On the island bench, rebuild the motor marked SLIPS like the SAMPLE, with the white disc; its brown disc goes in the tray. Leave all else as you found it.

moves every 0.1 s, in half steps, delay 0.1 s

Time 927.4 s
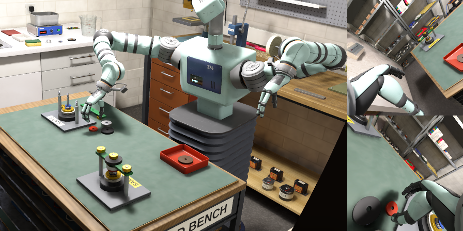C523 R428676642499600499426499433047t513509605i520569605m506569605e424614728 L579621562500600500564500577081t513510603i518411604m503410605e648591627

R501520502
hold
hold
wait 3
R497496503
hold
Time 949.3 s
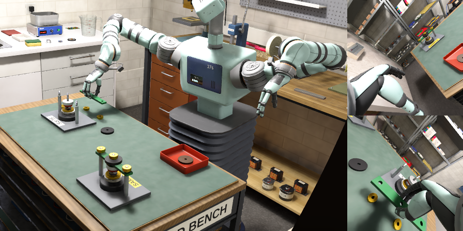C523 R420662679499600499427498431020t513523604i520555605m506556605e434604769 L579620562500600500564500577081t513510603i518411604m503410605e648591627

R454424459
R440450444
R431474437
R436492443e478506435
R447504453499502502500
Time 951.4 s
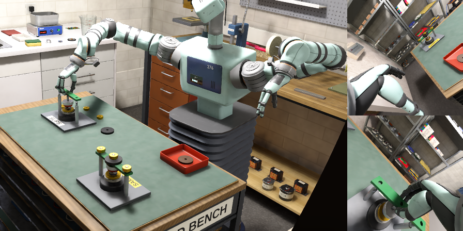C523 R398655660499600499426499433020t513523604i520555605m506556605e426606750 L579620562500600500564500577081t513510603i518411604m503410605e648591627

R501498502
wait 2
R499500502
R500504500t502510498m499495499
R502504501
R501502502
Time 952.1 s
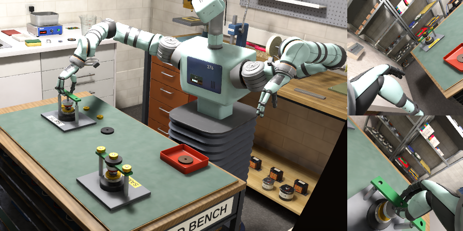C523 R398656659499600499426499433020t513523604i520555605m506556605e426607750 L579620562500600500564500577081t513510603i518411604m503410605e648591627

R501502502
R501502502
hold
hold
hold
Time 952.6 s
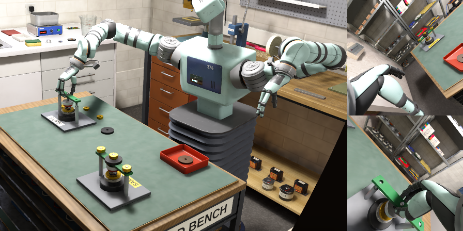C523 R398658660499600499426499433020t514523604i520555605m505555605e426607750 L579620562500600500564500577081t513510603i518411604m503410605e648591627

R501508502
R501520502
R501520502
R501514502t501507498i499496499m500497499
R501506502t500502500i500499500m500499500
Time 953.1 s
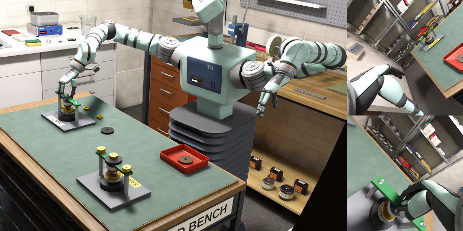C523 R398661660499600499426499433020t514523604i520555605m505555605e426608749 L579620562500600500564500577081t513510603i518411604m503410605e648591627

Rt500499500i500501500m500501500
Rt500499500i500501500m500501500
Rt500498500i500502500m500502500
Rt500497500i500503500m500502500
Rt500494500i500505500m500506500
Rt500494500m500505500
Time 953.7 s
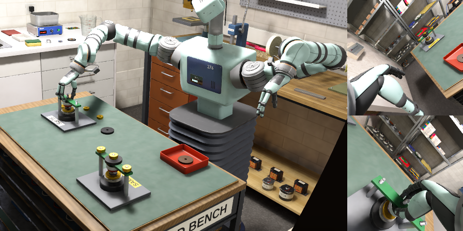C523 R398662660499600499426499433024t513521604i520558605m505558605e426609749 L579620562500600500564500577081t513510603i518411604m503410605e648591627

Rt500495500
Rt499498500
Ri500501500
Rt500501500
Rt500501500
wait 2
R502482501
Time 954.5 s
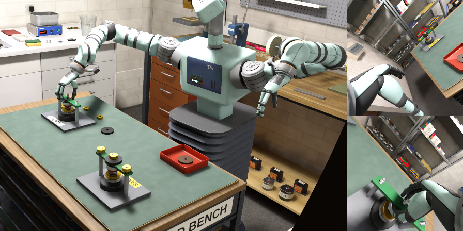C523 R398662660499600499426499433034t513516604i520563605m505563605e426609749 L579620562500600500564500577081t513510603i518411604m503410605e648591627

R502466501t500499500i500501500m500501500
R501452502
R503444503m500501500
R515448507t500499500
R528458511
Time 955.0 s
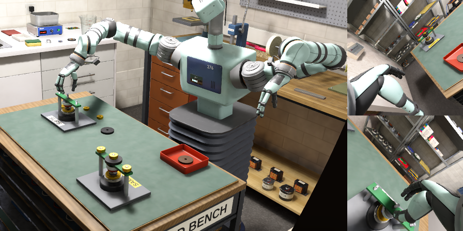C523 R399652660499600499426499433036t513515604i520564605m505564606e426606750 L579620562500600500564500577081t513510603i518411604m503410605e648591627

R550474515
R569492521
R582500525
R587508529
R584530527
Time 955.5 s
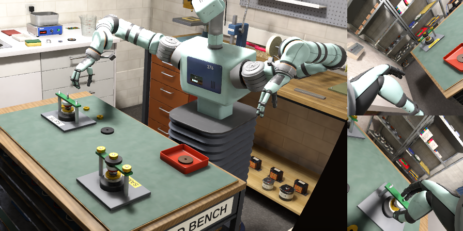C523 R416648665499600499426498433036t513515604i520564605m505564606e429602755 L579620562500600500564500577081t513510603i518411604m503410605e648591627

R573552522
R550572515
R528584511e491520487
R513586506501498498500
R505580504501498498500
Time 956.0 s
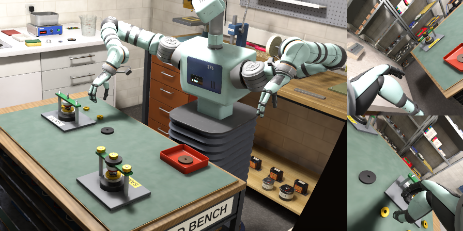C523 R430667669499600499426499433036t513515604i520564605m505564606e428605756 L579621562500600500564500577081t513510603i518411604m503410605e648591627

R503562503
R501542502
R501520502
hold
hold
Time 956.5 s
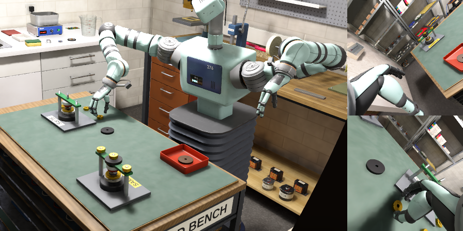C523 R430680669500600500426500433036t513515604i520564605m505564606e426612753 L579620562500600500564500577081t513510603i518411604m503410605e648591627

hold
R499506502
R498516501t500503500i500497500m500497500
R499518502i500499500m500498500
R501516502t500507499i499497500m500496499
Rt500503500i500497500m500497500
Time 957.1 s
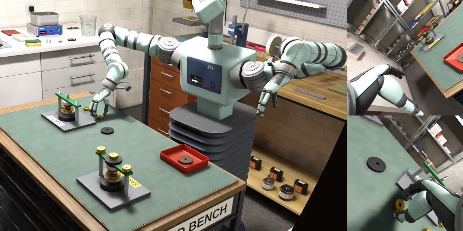C523 R430683669500600500426500433033t513516605i520562605m505562606e426613752 L579621562500600500564500577081t513510603i518411604m503410605e648591627

R501500502t500505499m500497499
Rt501509498i500495499m500495499
Rt501510498i499495499m500494499
Rt501512497i499494498m500493498
Ri499494499
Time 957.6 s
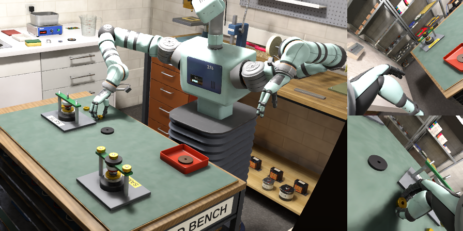C523 R430684669500600500426500433021t513523603i520558605m505557605e425614752 L579620562500600500564500577081t513510603i518411604m503410605e648591627

Rt500511497i499493499m500494498
Rm500494498
Rt500512497
Rt501512497
R499492502
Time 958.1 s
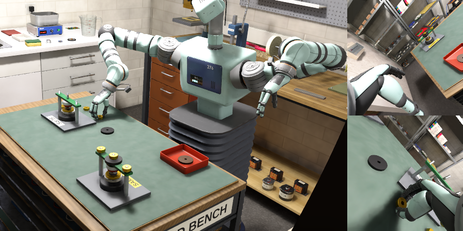C523 R430684669500600500426500433020t513524604i520557605m505557605e425614752 L579620562500600500564500577081t513510603i518411604m503410605e648591627

R499480502
R502468501500492500500
R502460501500476500500
R499458502500466500500
R499456504500464500500
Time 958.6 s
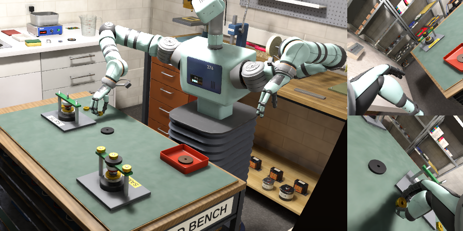C523 R430678669500600500432500427020t513524604i520557605m505557605e427611755 L579621562500600500564500577081t513510603i518411604m503410605e648591627

R501456502500464500500
R501458502500464500500
R500458500500462500500
R500456500500462500500
R500456500500464500500
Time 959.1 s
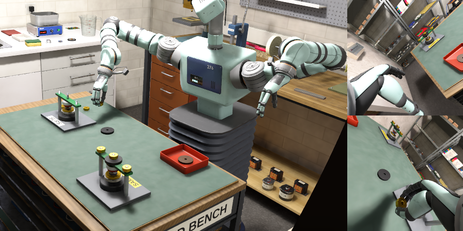C523 R430667669500600500461500408020t513524604i520557605m505557605e430606763 L579620562500600500564500577081t513510603i518411604m503410605e648591627

R496458499500464500500
R493458496500464500500
R492460493500464500500
R489462488500462500500
R486464483500462500500
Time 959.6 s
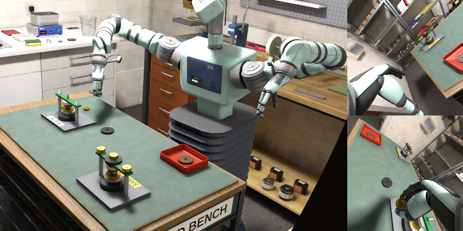C523 R428656668500600500495500400020t513524604i520557605m505557605e431604764 L579620562500600500564500577081t513510603i518411604m503410605e648591627

R483470480500464500500
R481476480500464500500
R478480477500464500500
R476484474500464500500e485504445
R475488474500464500500e486506442
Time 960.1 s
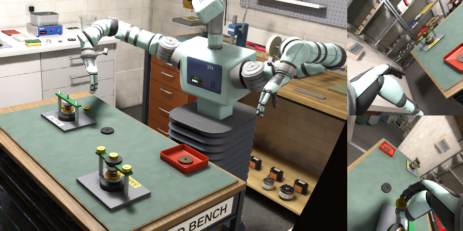C523 R423649662500600500530500405020t513524604i520557605m505557605e428605754 L579620562500600500564500577081t513510603i518411604m503410605e648591627

R475490474499464502500
R475494474499464502500
R473496471499464502500
R475498472499464502500
R475496472499464502500e500528425
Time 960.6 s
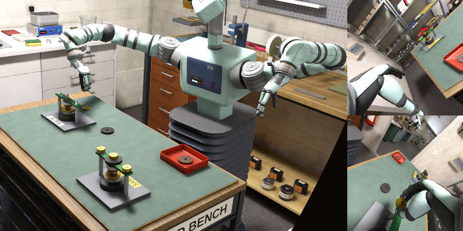C523 R415647653500600500564500423020t513524604i520557605m505557605e424610734 L579620562500600500564500577081t513510603i518411604m503410605e648591627

R476500476500464500500e503536420
R481510482500464500500e509538423
R489512488499474502500e507528442
R497506497501488502500
hold
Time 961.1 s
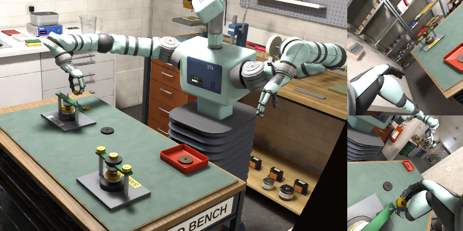C523 R410649647501600499583499445020t513524604i520557605m505557605e425617719 L579621562500600500564500577081t513510603i518411604m503410605e648591628

hold
hold
R501504502500502500500
R500510500
R499514502e500524494
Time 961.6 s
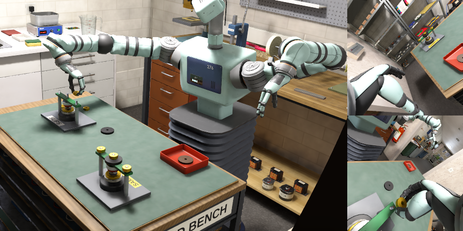C523 R410650647500600500584500446020t513524604i520557605m505557605e426617718 L579620562500600500564500577081t513510603i518411604m503410605e648591628

R501516502
R503512503
R501508502
R501506502e502516494
R501504502e502518494
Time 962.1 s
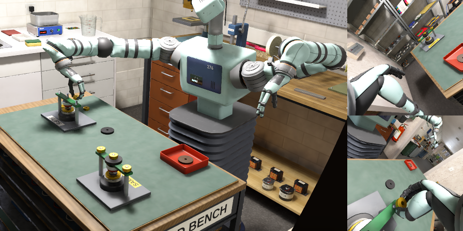C523 R409654647500600500584500445020t513524604i520557605m505557605e425621718 L579620562500600500564500577081t513510603i518411604m503410605e648591628

R501502502
R501502502
R501502502
R501502502
R501500502
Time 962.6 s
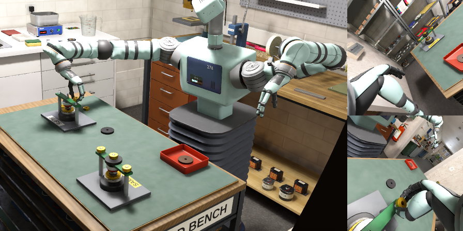C523 R409656647500600500584500445020t513524604i520557605m505557605e425624718 L579620562500600500564500577081t513510603i518411604m503410605e648591628

hold
hold
R501504502
R501512502500504500500
R501508502500520500500
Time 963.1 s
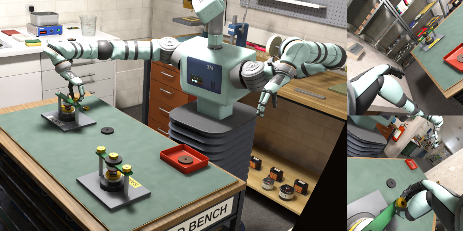C523 R409657647500600500584500445020t513524604i520557605m505557605e425624718 L579620562500600500564500577081t513510603i518411604m503410605e648591628

R501500502500540500500
R501498502500562500500t500513497i500494499
R501500504500582500500
R501500504498598499500
R501500502498606501500
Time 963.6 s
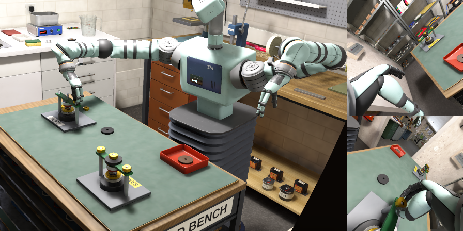C523 R410658647500600501550501413020t513524604i520557605m505556604e423625732 L579620562500600500564500577081t513510603i518411604m503410605e648591627

R501500502499608502500
R502500501500608500500
R502500501498608499500
R502500501498608499500
R502500501500610500500
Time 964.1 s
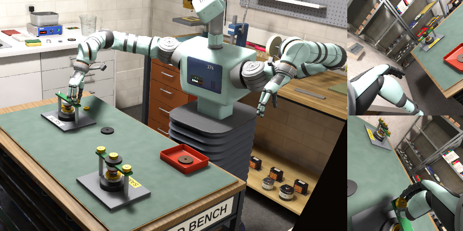C523 R410658647500600500452500412020t512524604i521556605m505556604e424616742 L579620562500600500564500577081t513510603i518411604m503410605e648591627

R500500500502610501500
R500498500502610501500
R500498500501608502500e518464407
R499500502501602502500t503512496
R499498502502592501500t503510497i499496499m499495499
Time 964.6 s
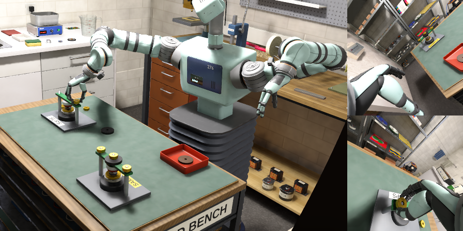C523 R410659647501600499400501496020t511524604i521556605m505557604e426609723 L579621562500600500564500577081t513510603i518411604m503410605e648591627

R499498502504574501500t501503500i500499500m500498500
R499498502504552501500t499500500i500501500m500501500e528470444
R499498502502528499500t499499500i500501500m501502500
Rt500499500i500502500m500502500
R499498504t500498500i500503500m500502500
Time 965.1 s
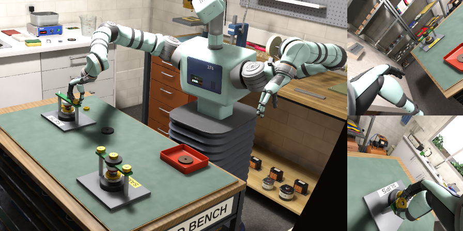C523 R410659646500600500416500554023t511522604i521558606m505558605e432601708 L579621562500600500564500577081t513510603i518411604m503410605e648591627

Rt501494500i500505500m500505500
Rt502493500
Rt502495500m500503500
Rt501498500i499501500
R501496502500488500500
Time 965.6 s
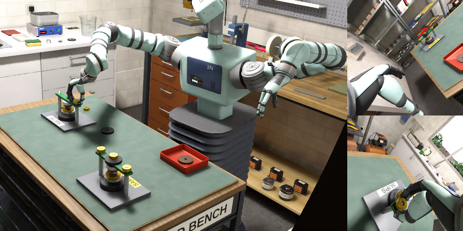C523 R410659646500600500416500554035t512516604i521563606m505563605e432601707 L579621562500600500564500577081t513510603i518411604m503410605e648591627

R501496502500468500500
R501498504498446499500
R498498506498424499500
R498498506500408500500
R501498504500398500500e478530587
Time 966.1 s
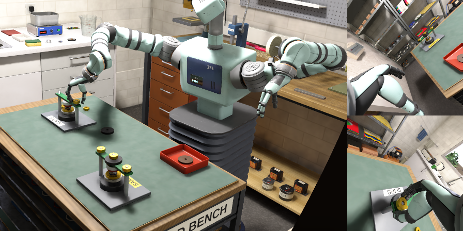C523 R410659646500600500401500517035t513515604i520563606m505563605e428605717 L579621562500600500564500577081t513510603i518411604m503410605e648591628

R501498504498392499500
R499498504498392499500
R499498504500392500500
R499498504501390498500
R499496504499390498500
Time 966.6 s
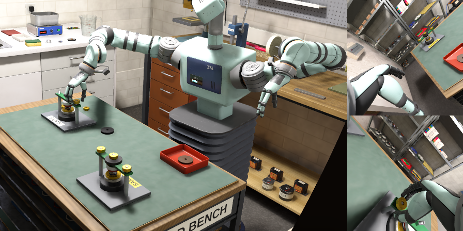C523 R410659647499600501433500425035t513515604i520563606m505563605e424613739 L579620562500600500564500577081t513510603i518411604m503410605e648591627

R498496501499390498500
R498498499499392498500
R500498500499392498500t500501500i500499500
R500498500498394499500t500502500
R500498500498402499500t501506499i500496499m500498499
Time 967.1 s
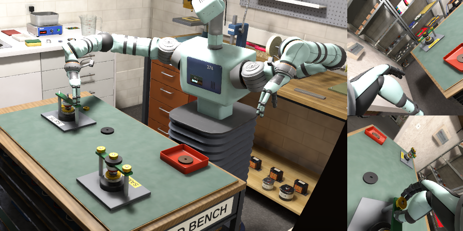C523 R410659647500600501530501405035t513515604i520563606m505563605e423621737 L579620562500600500564500577081t513510603i518411604m503410605e648591627

R502498501500420500500t500503500i500497500m500498500
R504496501500440500500t500504500i500495500m500496500
R503496503501474502500t500503500i500496500m500497501
R501498502501516502500t500503500i500496500m500496500e499510510
R501498504502552501500t500503500i500499500m500496500
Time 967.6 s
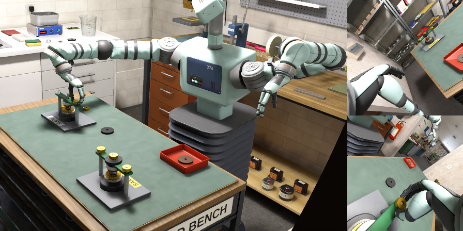C523 R410659647500600499581500442026t513520604i520558605m505560605e425624721 L579621561500600500564500577081t513510603i518411604m503410605e648591627

R500496506500576500500t500501500i500499500m500499500
R499498504500594500500t500505499i500497499m500499499
R499498502500604500500t501509498i499495499m500496499
R501498502498608501500t501512497i499493498m500494498
R501498502498610501500i499493498
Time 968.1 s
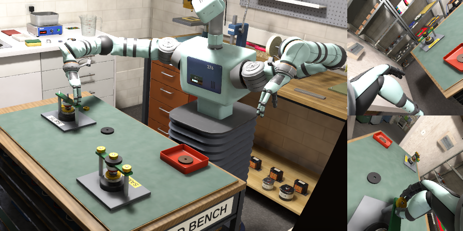C523 R410659647500600501521501402022t513523604i520557605m505558605e423623738 L579620562500600500564500577081t513510603i518411604m503410605e648591627

R501498502498608499500t501513497i499491498m500493498
R501498502498608499500
R502498501500610500500
R500498500500610500500
R499498502499610502500t501512496
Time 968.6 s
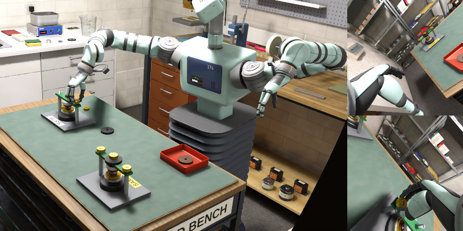C523 R410659647501600501426501432020t513524604i521556605m506557605e424614738 L579621562500600500564500577081t513510603i518411604m503410605e648591627

R501498502499610502500e515464408
R502498501502604501500
R499496502502596501500t500511497i499493498m499495498
R499496502499582502500t500506499i499497499m500498499
R501496502500562500500t501500500i500501500m501500500e528468444
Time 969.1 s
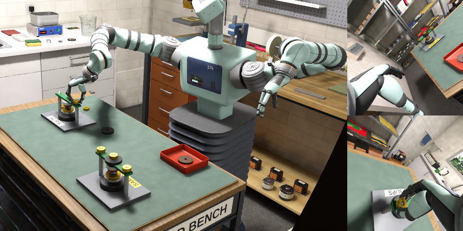C523 R410659647500600500403500525020t513523604i521555605m506557605e428605716 L579621562500600500564500577081t513510603i518411604m503410605e648591627

R501496504500536500500t501499500m500501500
R501496502500514500500t501499500i500502500m500501500
R501498502t501498500i500502500m500502500
Rt500497500i500503500m500503500
Rt500495500i500506500m500505500
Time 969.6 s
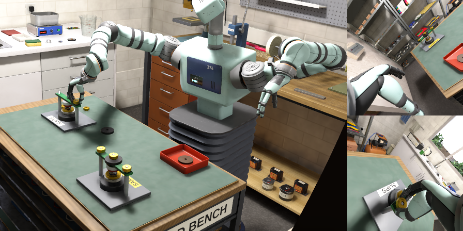C523 R410659646500600500416500554024t513521604i521558605m506559605e432601708 L579621562500600500564500577081t513510603i518411604m503410605e648591628

Rt500495500i499505500m500503500
Ri499503500
Rt500498500
R499496504500484500500
R499496504500464500500
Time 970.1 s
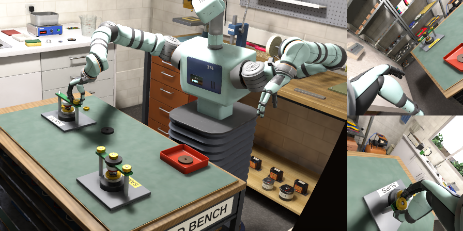C523 R410659646500600500415500553034t513516604i520563605m506563605e432601708 L579621562500600500564500577081t513510603i518411604m503410605e648591627

R501498504500442500500
R501498504500422500500
R501498504498406499500
R500498506498396499500
R498498506500392500500
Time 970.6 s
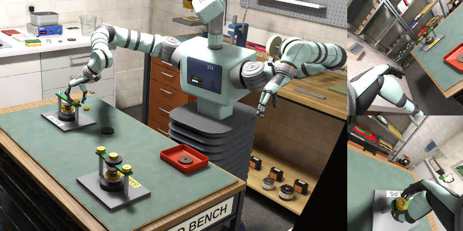C523 R410659647500600500400500495034t513516604i520563605m506563605e426607723 L579621562500600500564500577081t513510603i518411604m503410605e648591627

R499498504500390500500
R499498502499390498500
R499498502499390498500
R499496502499392498500
R498496501499392498500
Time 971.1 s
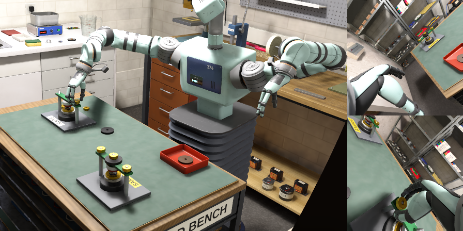C523 R410659647500600501455501411034t513516604i520563605m506563605e424615742 L579620562500600500564500577081t513510603i518411604m503410605e648591627

R498498501499392498500
R500498500498392499500t500501500i500498500m499498500
R500498500498396499500t500503500m499499500
R502498501500404500500t500501500
R502496501500422500500t500504500i500495500m500495500
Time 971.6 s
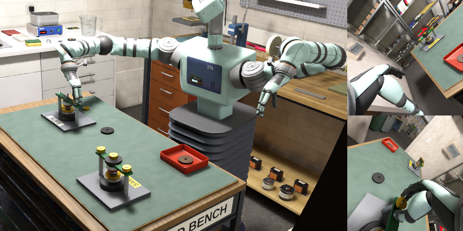C523 R409659647500600500552500414032t513517604i520562605m505562605e423623732 L579620562500600500564500577081t513510603i518411604m503410605e648591627

R502496501500444500500t500504500i500495500
R503498503501484502500i500495500m500495500
R501498504501524502500t499504500i500500499m500499500
R500498506500558500500t499500500i500498500
R500498506500582500500t500505499i500496499m500497499
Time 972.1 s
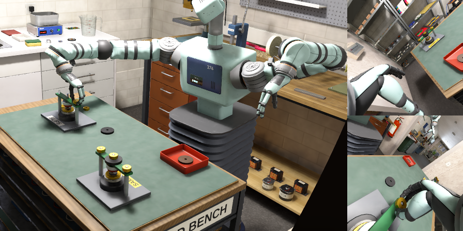C523 R410659647500600500576500436024t513521604i520558606m505557605e424625723 L579621561500600500564500577081t513510603i518411604m503410605e648591628

R501498504500596500500t501510498i499493499m500494498
R501496502500606500500t502513496i499492498m500492497
R501496502498610501500
R501496502498610501500t501512497i499491498m500492498
R503496503498610499500
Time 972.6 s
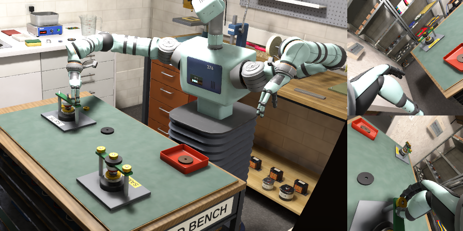C523 R410659647500600501496501400020t513524604i520557605m505556605e423619741 L579620562500600500564500577081t513510603i518411604m503410605e648591627

R502496501498610499500
R502498501498610501500
R502496501499610502500
R502496501499610502500t501511497i499493498m499494498
R502498501499610502500t501510497
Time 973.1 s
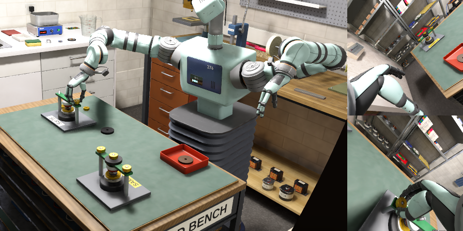C523 R410659647501600500412501452020t512523604i521556605m506556605e424612733 L579621562500600500564500577081t513510603i518411604m503410605e648591627

R502496501501604502500m500495498
R501496502501596502500t501508498i499495499m500496499
R501496502499578502500t501504499i499498499m500498499
R501496502499556502500t501500500i500501500m500501500e526468447
R499496502500532500500t500499500i500501500m500501500
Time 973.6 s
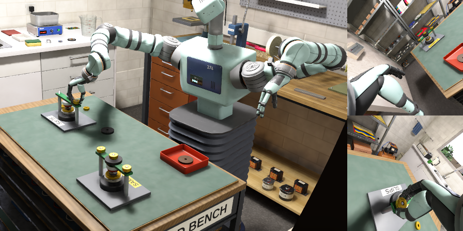C523 R410659647500600500409500541021t512522604i521556605m505556605e430604712 L579621561500600500564500577081t513510603i518411604m503410605e648591627

R499496502500512500500t500498500i500502500m500502500
Rt500498500i500502500m500502500
Rt500496500i500505500m500505500
Rt501495500i500505500m500505500
hold
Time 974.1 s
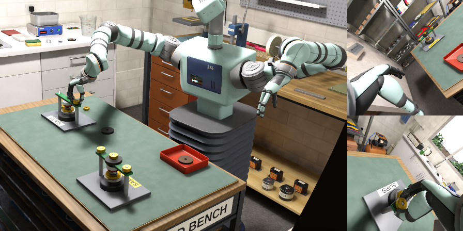C523 R410659647500600500416500554027t512520604i521559605m505559606e432601708 L579621562500600500564500577081t513510603i518411604m503410605e648591627

hold
R501496504500480500500
R501498504500458500500
R501498504500436500500
R501498504500418500500
